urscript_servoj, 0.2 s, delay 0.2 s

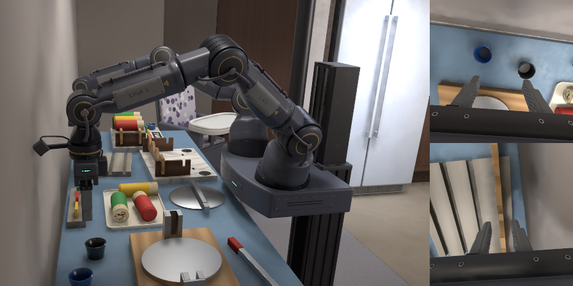R joints 20 61 3 44 -23 70 -96, 630 -409 94, 0 1 -100, 100 -10 0, 32. L joints 7 50 -3 58 -19 70 0, 613 320 172, 0 0 -100, 5 -100 0, 69. Torso joints 574. Base. Camera 591 1203 590, -27 -92 -29, -96 27 6
servoj([0.3467, 1.0649, 0.0606, 0.7637, -0.4032, 1.2199, -1.6730]) # right
rq_move(182) # right
servoj([0.1199, 0.8645, -0.0516, 1.0074, -0.3254, 1.2265, -0.0035]) # left
rq_move(95) # left
set_torso([0.574])
set_base([0.000, 0.000, 0.0000])

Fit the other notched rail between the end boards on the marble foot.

servoj([0.3694, 1.1422, 0.0545, 0.7570, -0.4087, 1.1459, -1.6722]) # right
set_base([0.000, 0.000, -0.0001])
